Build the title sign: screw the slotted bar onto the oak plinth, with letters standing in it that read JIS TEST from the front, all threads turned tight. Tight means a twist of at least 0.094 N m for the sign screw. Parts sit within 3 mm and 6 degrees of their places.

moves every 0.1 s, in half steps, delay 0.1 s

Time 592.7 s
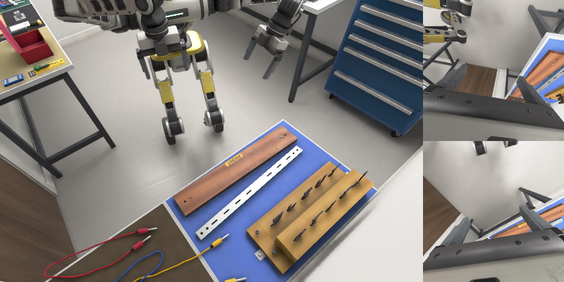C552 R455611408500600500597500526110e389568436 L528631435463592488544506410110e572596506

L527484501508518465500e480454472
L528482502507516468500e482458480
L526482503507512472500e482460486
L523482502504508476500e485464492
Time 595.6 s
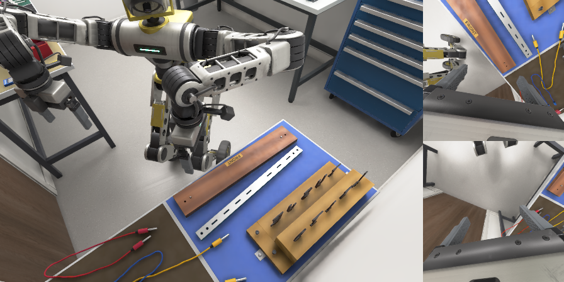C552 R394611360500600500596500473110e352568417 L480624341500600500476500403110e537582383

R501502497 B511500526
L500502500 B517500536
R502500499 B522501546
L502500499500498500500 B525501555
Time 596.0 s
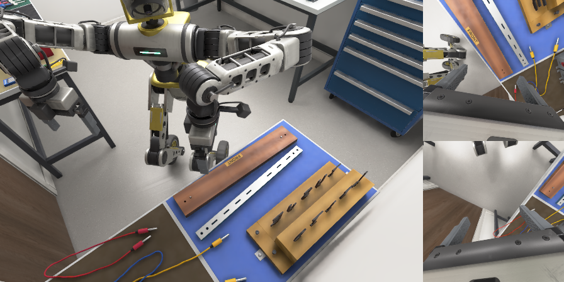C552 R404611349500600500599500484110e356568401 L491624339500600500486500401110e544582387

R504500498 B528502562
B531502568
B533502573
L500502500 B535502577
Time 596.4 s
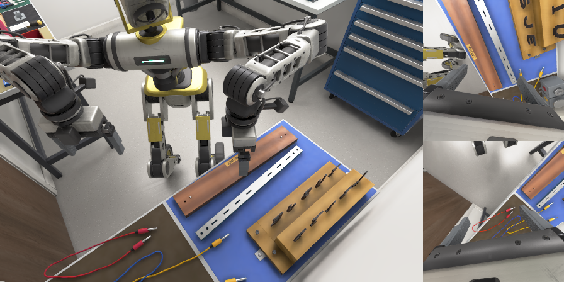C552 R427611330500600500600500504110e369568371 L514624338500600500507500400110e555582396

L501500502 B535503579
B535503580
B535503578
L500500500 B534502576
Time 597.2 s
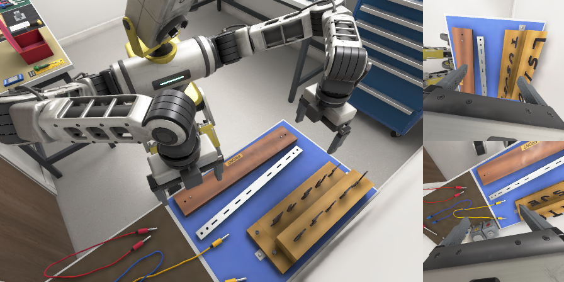C552 R486611307500600500589500546110e416568320 L561624352500600500549500413110e574582422

B519500543
R498500501 L497500499 B515500533
B510500523
R497500499 B505500512
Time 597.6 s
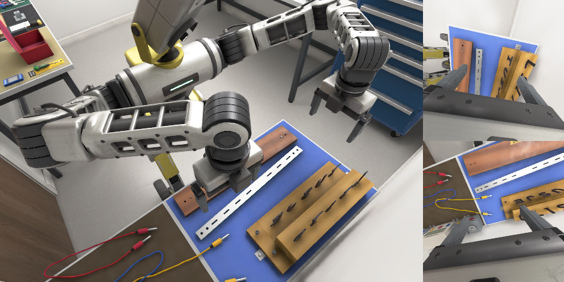C552 R501611306500600500583500556110e430568311 L570624358500600500558500419110e576582429

L499498498
hold
hold
hold
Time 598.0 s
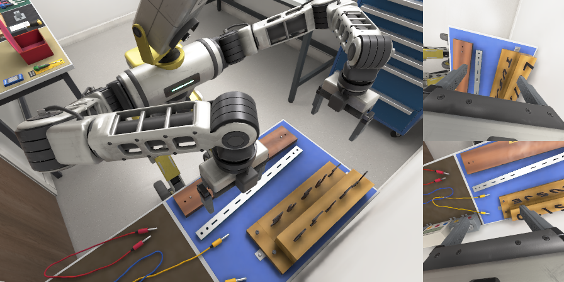C552 R501611306500600500583500556110e430568310 L571624358500600500559500419110e576582429

R506506495500510500460 L496502497500500500460
R512514492500522500460 L489506496500500500460
R516520488500530500460 L481512492500500500460
R520522486500534500460 L473516489500498500469
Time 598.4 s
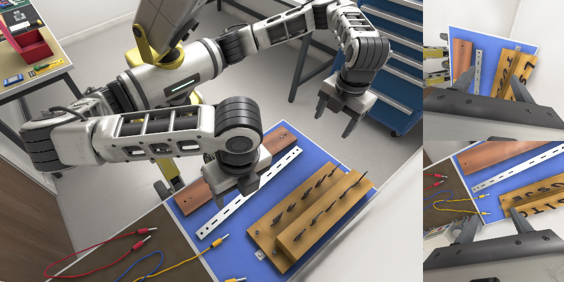C552 R503614304500600500590500544052e432569310 L568626358500600500559500419067e576582428

R522524485500536500470 L464522484
R522524485500538500500 L456526481
R520524486500538500500 L453528480500498500500
R520524486500536500500 L450528479
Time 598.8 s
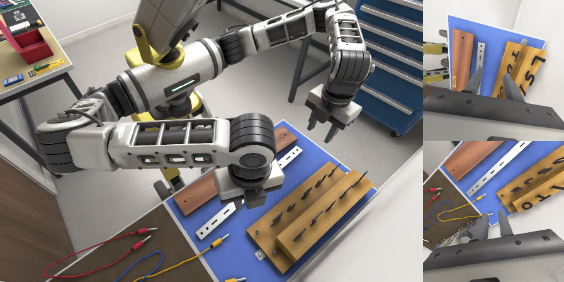C552 R507618301500600500598500521022e436570310 L561630354500600500559500420046e576582425

R522524485500536500500 L450530479e493494470
R522524485499536498500 L450528479500498500500
R520524486499538498500 L452528478
R520524486500538500500e523506507 L450528479
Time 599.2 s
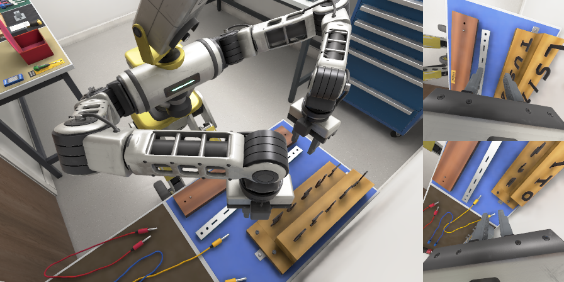C552 R512624298500600500599500490022e441574311 L549637349501600500561500421046e574582416

R522524485498536501500 L450528479501498502500
R522522485498536501500 L453528480
R522524485500536500500 L452530478498498501500
R522524485500536500500 L450528479
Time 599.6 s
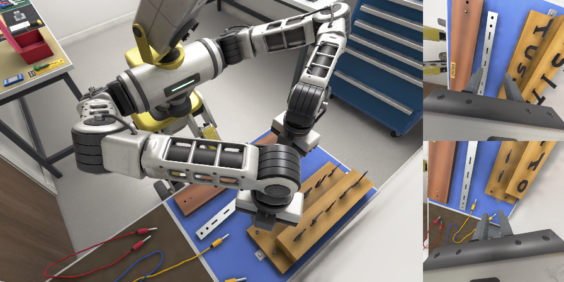C552 R516629295500600500594500466022e446575312 L540643345500600501562500421046e572582410

R520524486500538500500 L450528479500498500500e480498458
R520524486499538498500 L452528478e477496456
R522522485499536498500 L452528478500498500500
R520522486500536500500 L453530480
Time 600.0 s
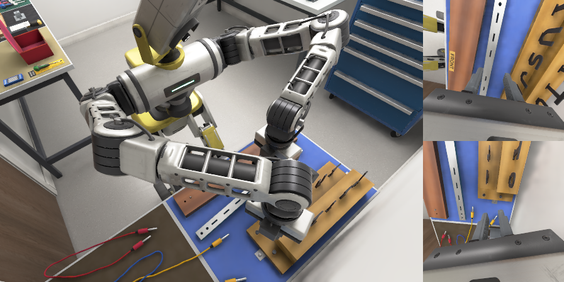C552 R522634291500600500579500439022e453580314 L528649340500600500563500422046e567582399

R518526487500536500500 L458532482500498500500
R516530488500534500500 L465534486
R515542491500526500500 L473536490
R512560492500514500500 L484536494
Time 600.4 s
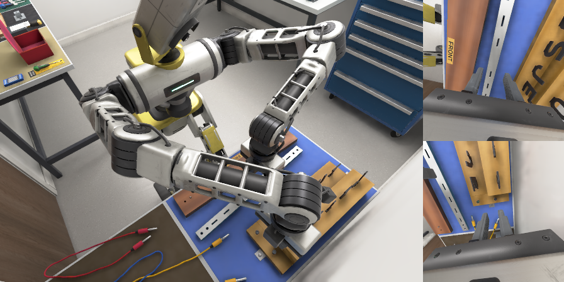C552 R525641289500600500562500421022e458585315 L520657337501600501564500423046e563586391

R507576497500506500500 L492534497
R502582499 L496530497
R500566500 L499520498
R499540498 L500512500
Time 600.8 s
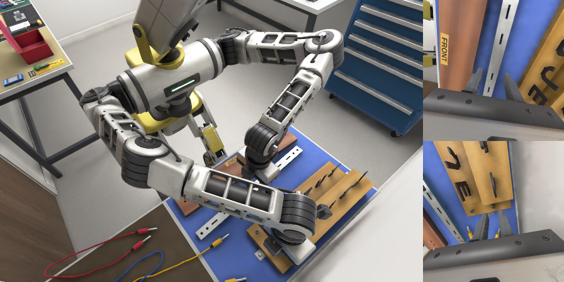C552 R526657289500600501559501420022e459593313 L519663336500600501564500423046e563589389

R500518500
hold
R500500500
hold
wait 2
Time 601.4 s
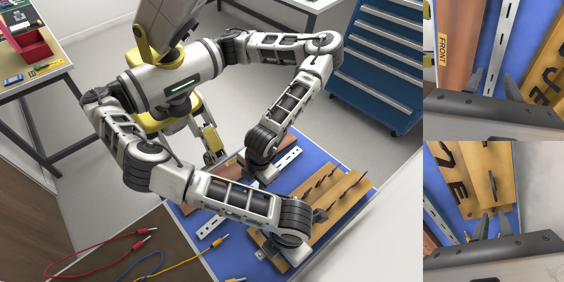C552 R526660288500600500559500420022e459594313 L519664336500600500564500423046e563589389

hold
R501514502 L502510499498498501494
R499528503497500499500 L502520499e499504498
R499534503e500506500 L502530499e499506494
R500526500 L499532498
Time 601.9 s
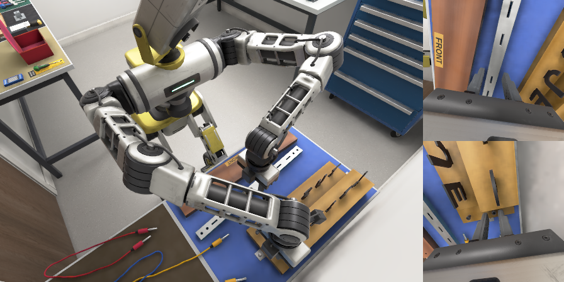C552 R526664289500600499559499420022e459595313 L519667336500600500564500423040e563590389

R500514500 L500528500
L500518500
L500508500
R500500500
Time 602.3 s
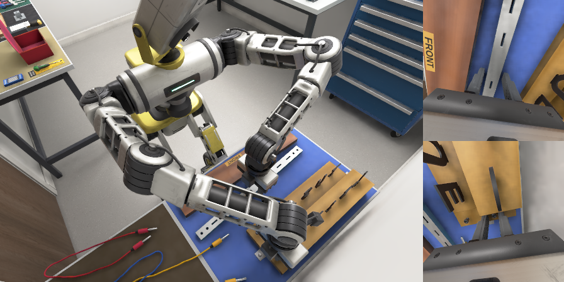C552 R526666289500600499559499420022e459596313 L519672336500600500564500423040e563592388

hold
R500500500500500500478 L500500500500500500461
hold
hold
hold
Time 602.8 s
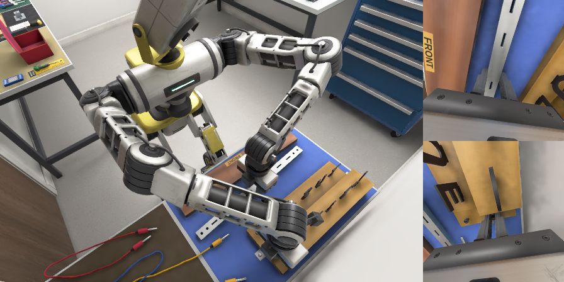C552 R526666289500600499559499420009e459596313 L519672336500600500564500423026e563592388

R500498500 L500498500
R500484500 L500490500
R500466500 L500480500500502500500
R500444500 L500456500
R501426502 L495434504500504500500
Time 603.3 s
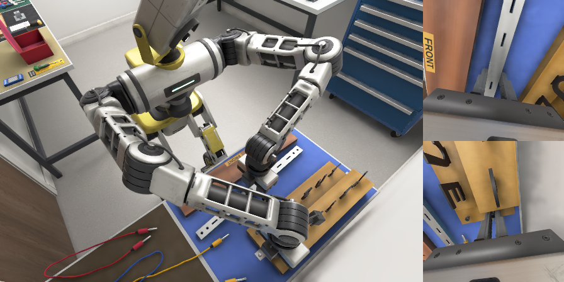C552 R526661289500600499560499420009e459593313 L519671336500600501564501423027e563591388

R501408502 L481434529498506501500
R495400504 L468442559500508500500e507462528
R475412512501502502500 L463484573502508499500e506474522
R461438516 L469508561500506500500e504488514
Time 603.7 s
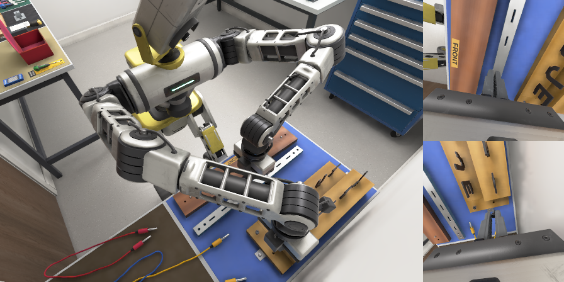C552 R526644289500600499560499420009e458586315 L515659342500600500561500420000e564585392

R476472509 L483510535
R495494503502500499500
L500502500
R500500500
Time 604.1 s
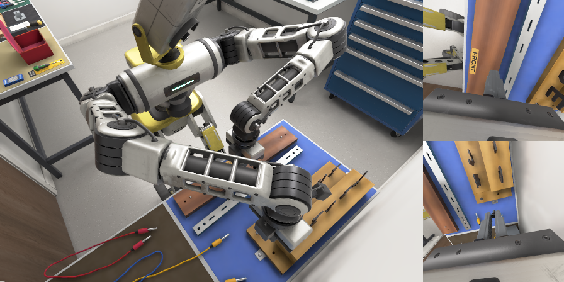C552 R521636291500600500559500419009e452579313 L511659351500600499558499419000e565584394

L500500500500500500539
R500500500 L504500494
L509500482500498500500
L520502462
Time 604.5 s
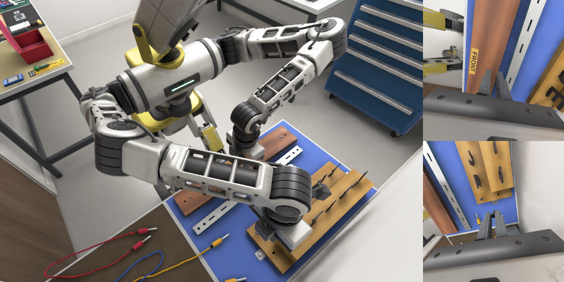C552 R521636291500600500559500419009e452579313 L512659350500600499559499419028e565584394

L529502444500496500500
L528512447500494500500
L518526463
L510540480
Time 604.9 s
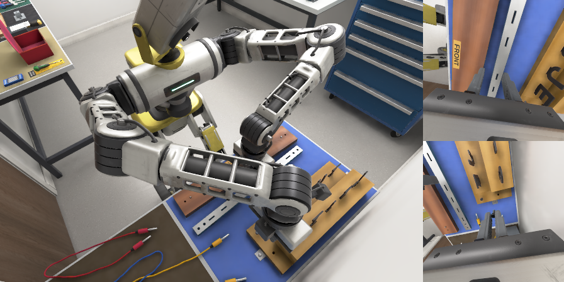C552 R521636291500600500559500419009e452579313 L517661339500600500561500421039e564588390

L504546494e496518486
L500542500
L500530500500500500500
L502518499
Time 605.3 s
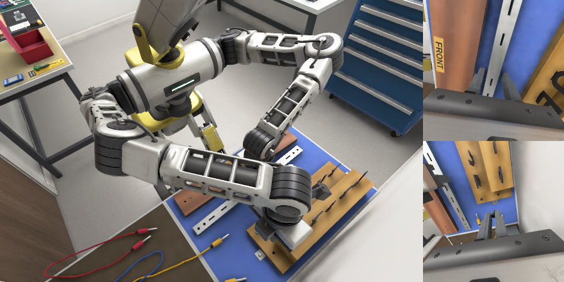C552 R521636291500600500559500419009e452579313 L518670338500600500561500421039e563592388

hold
hold
L500500500500500500461
hold
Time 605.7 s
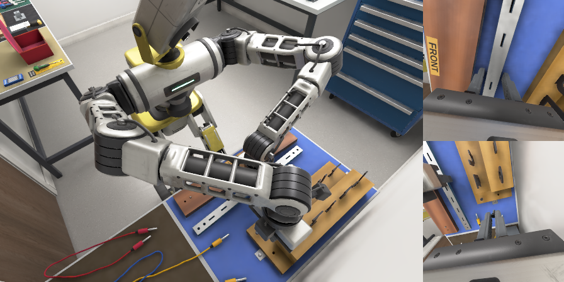C552 R521636291500600500559500419009e452579313 L518672338500600500561500421038e564592388

L500500500
hold
hold
R491500504 L500494500
R476500511 L500486500
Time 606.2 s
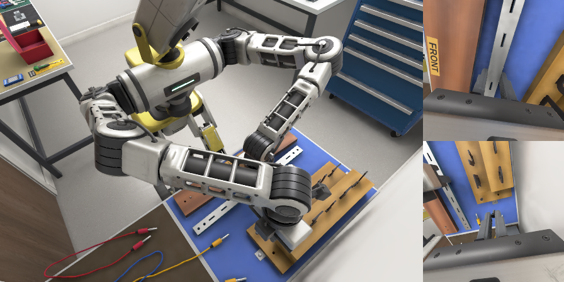C552 R520636292500600500559500419009e451579313 L518672338500600500561500421027e564592388

R452498520 L500468500
R429496532 L497444499500502500500
R411494540500502500500 L489432514497504499500
R404496545 L476430542497506499500e503458525
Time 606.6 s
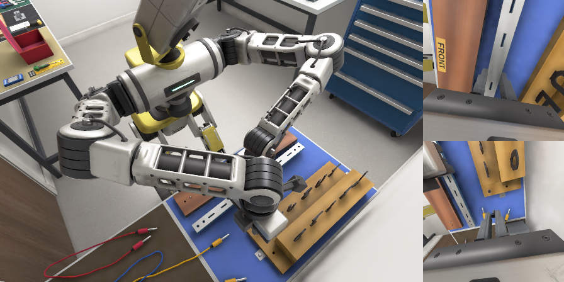C552 R509636296501600499559499419009e441574310 L518666338500600500560501420027e564591389

R402498546 L467450562e503464525
R402498546503502501500 L465478565500504500500e501480517
R403498543 L468502559e500490509
R405498543501502502500e409488510 L475508545500504500500e499496503
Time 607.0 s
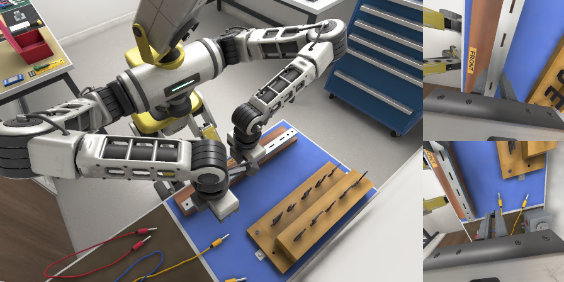C552 R486635307501600500557500418009e414568308 L510660352500600500558500418027e565584394

R410498543e416492513 L484508527e498500496
R415498540e420500513 L494508512e497504495
R423498534 L499504503e499502498
R434500529501502502500 Le500502500
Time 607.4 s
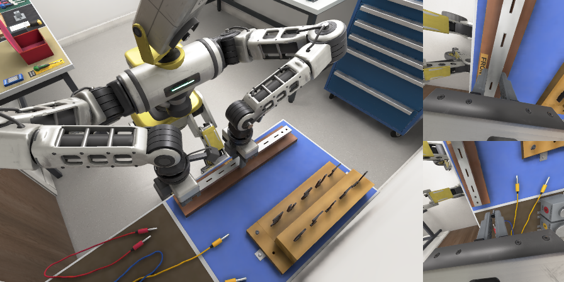C552 R468635315501600500557499418009e396568311 L508664356500600500557500418027e565585394

R447500523 Le497496499
R458498518
R469498515 L500490500
R480500509
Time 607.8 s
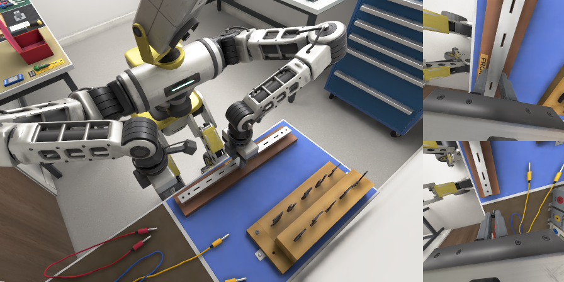C552 R458635320500600500556500417009e387570313 L508664356500600500557500418027e565585394

R489500505
hold
hold
hold
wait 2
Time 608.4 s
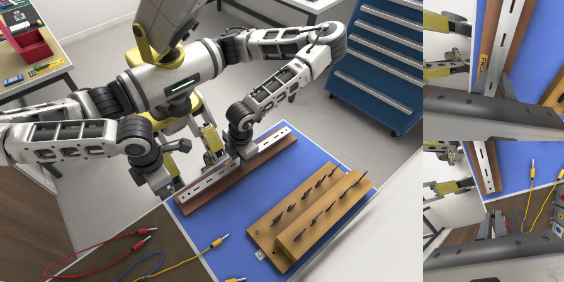C552 R457635320500600500556500417009e386571313 L508664356500600500557500418027e565585394

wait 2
L500494500
L502496499
L500498500
L500498500e494500496
L498500501e496500497
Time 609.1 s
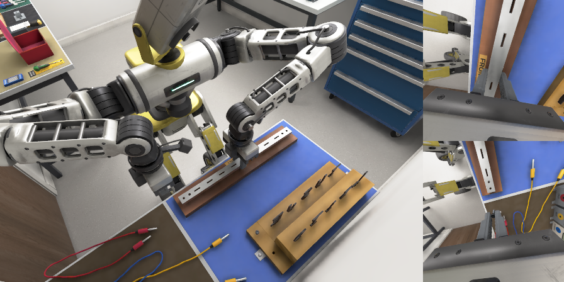C552 R457635320500600500556500417009e386571313 L509665356500600500557500418027e565586393

L500500500500500500500e496502497
L500500500e496500497
L500500500e496500497
L500498500e497500499
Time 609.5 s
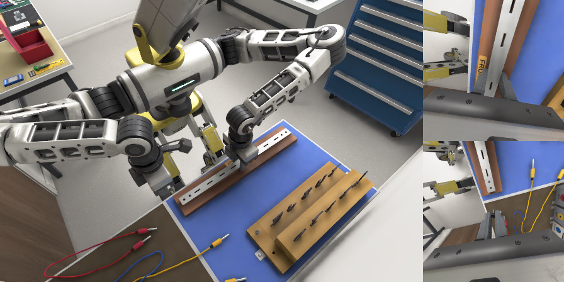C552 R457635320500600500556500417009e386571313 L508667356500600500557500418027e565587393

L500500500e496502497
Le496500497
L500490500
hold
L500490500500500500500
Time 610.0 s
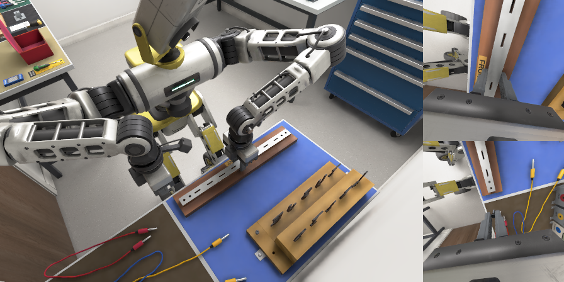C552 R457635320500600500556500417009e386571313 L509667356500600500557500418027e565587393

hold
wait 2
L500500500500500500512
hold
L499500503
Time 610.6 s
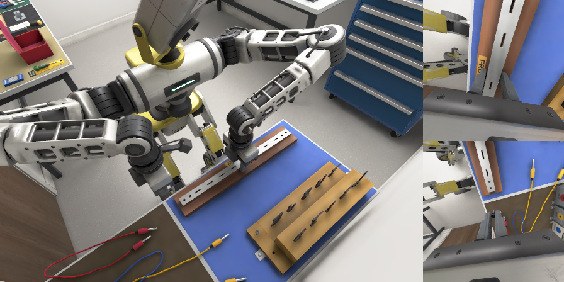C552 R457635320500600500556500417009e386571313 L508667355500600500557500418039e565587393

L499488503
L500472500
L504450485
L506440466500498500500
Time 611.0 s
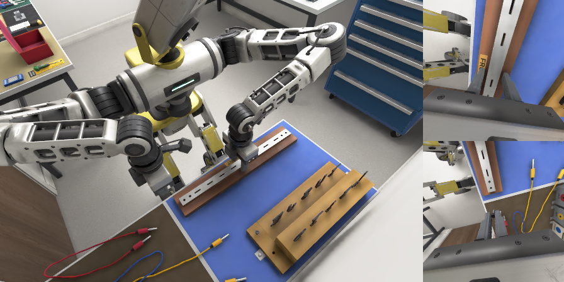C552 R457635320500600500556500417009e386571313 L508663355500600500557500418039e565585394

L509456440
L512480417502498499483
L514492403e468508455
L513496401e465508454
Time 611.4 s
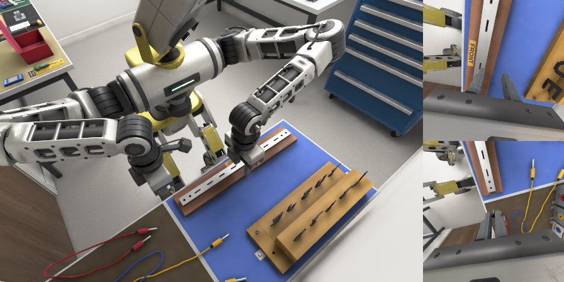C552 R457635320500600500556500417009e386571313 L511655341500600501558501419022e560584388

L516498402e463514454
L516502402497498499500e460520453
L516506402e455524451
L514508403
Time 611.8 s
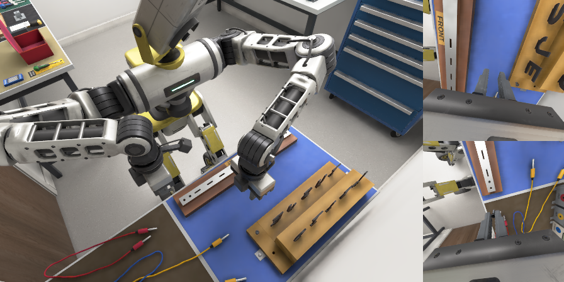C552 R457635320500600500556500417009e386571313 L514655319500600501559501419022e551588377

L514510412
L511514426
L507518455
L502522481
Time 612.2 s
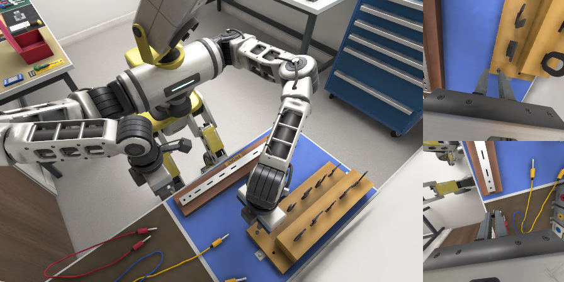C552 R457635320500600500556500417009e386571313 L516656304500600501559501419022e543594370

L500516496
hold
hold
L501500502500498500500
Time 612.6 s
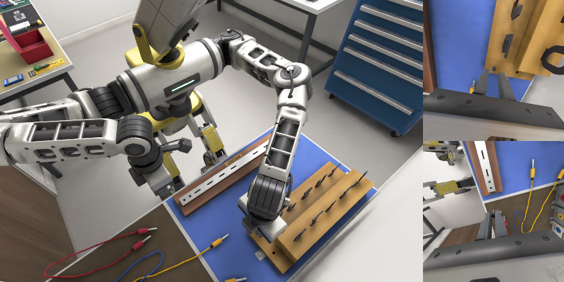C552 R457635320500600500556500417009e386571313 L516660301500600500559500419022e541596368

hold
hold
hold
L502514499
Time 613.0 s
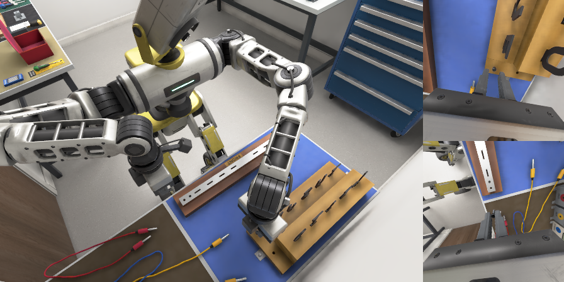C552 R457635320500600500556500417009e386571313 L517660301500600500560500420022e541596368

L504528498
L504532498
L500526500
L498514501e497498499
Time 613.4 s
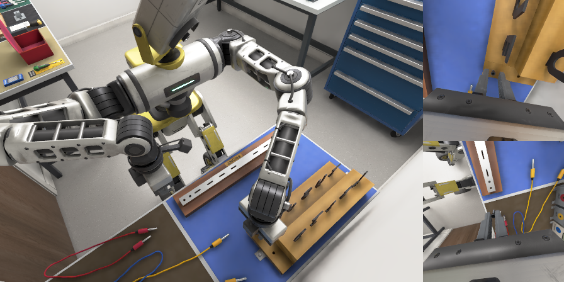C552 R457635320500600500556500417009e386571313 L517665301500600500560500420022e541600368

L500506500e497496499
hold
L500500500500500500478
hold
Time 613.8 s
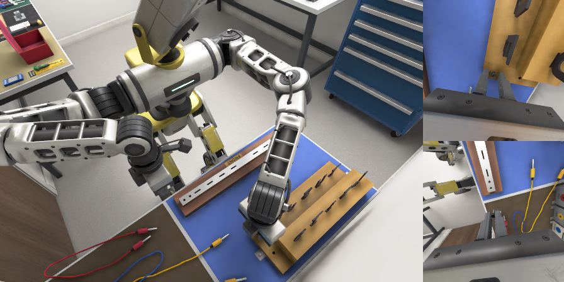C552 R457635320500600500556500417009e386571313 L517666301500600500560500420013e541599368

hold
hold
L500496500
L500484500
L500466500
